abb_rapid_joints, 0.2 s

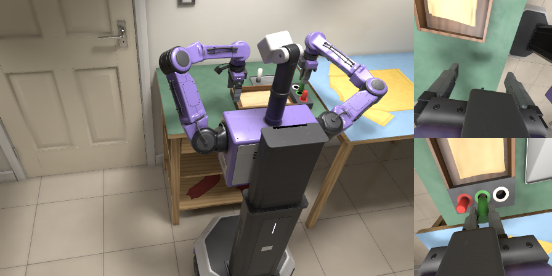R joints 113 67 85 101 -31 -131 -7, 482 -344 121, 0 0 -100, 100 -2 0, 23. L joints 146 20 58 107 -15 -89 -1, 401 38 141, 0 0 -100, -100 3 0, 94. Torso joints 578. Base. Camera -820 470 1087, 70 -19 -69, -20 -98 6
T_ROB_R: MoveAbsJ [112.8,67.3,84.6,100.6,-30.7,-130.7,-6.8], vmax, fine, tool0;
T_ROB_R: g_MoveTo 22.8;
T_ROB_L: MoveAbsJ [146.2,20.4,58.4,106.9,-14.6,-88.7,-1.5], vmax, fine, tool0;
T_ROB_L: g_MoveTo 93.8;
Set_torso [578.4];
Set_base [0.0,0.0,0.0];

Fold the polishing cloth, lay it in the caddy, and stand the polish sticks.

T_ROB_R: MoveAbsJ [112.5,67.4,84.6,100.8,-31.1,-130.3,-7.1], vmax, fine, tool0;
T_ROB_R: g_MoveTo 1.1;
